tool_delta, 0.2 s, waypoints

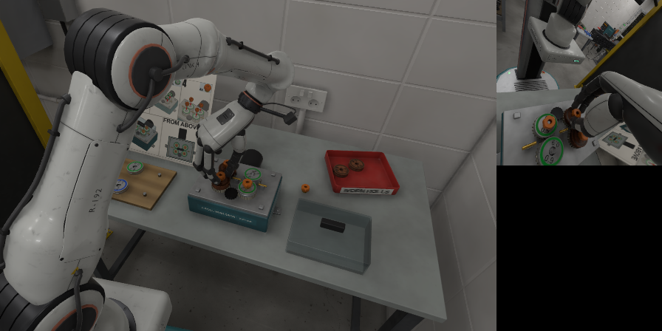R -51 576 578, -6 100 -3, -87 -7 -48, 18, tips 21 44 176, 34 83 178, 9 84 178, -14 57 90, -30 56 81. Base. Camera 699, 3 68 73, 100 -4 0

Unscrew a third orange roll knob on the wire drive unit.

R500500500500503459485t501508498i499496499m500494498r500500496l501501496 B500500500
